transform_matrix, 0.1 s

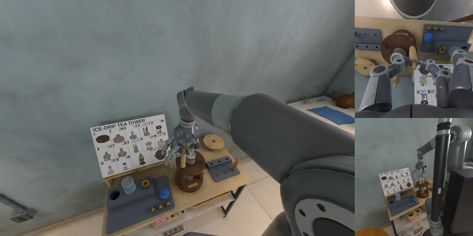R 420 181 325, -2 5 -100, -43 90 5, 18, tips 0 -22 175, 30 94 176, 0 19 177, -30 95 176. Base. Camera 27 167 811, 81 9 -58, 12 -99 0
matrix: -0.902 -0.432 -0.022 0.420 -0.432 0.900 0.049 0.181 -0.001 0.053 -0.999 0.325; gripper: 0.018; thumb: 0.000 -0.022 0.175; index: 0.030 0.094 0.176; middle: 0.000 0.019 0.177; ring: -0.030 0.095 0.176
base: 0.000 0.000 0.000

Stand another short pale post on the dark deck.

matrix: -0.902 -0.432 -0.022 0.420 -0.432 0.900 0.048 0.180 -0.002 0.053 -0.999 0.321; gripper: 0.003; thumb: 0.000 -0.011 0.171; middle: 0.000 0.001 0.170
base: 0.000 0.000 0.001
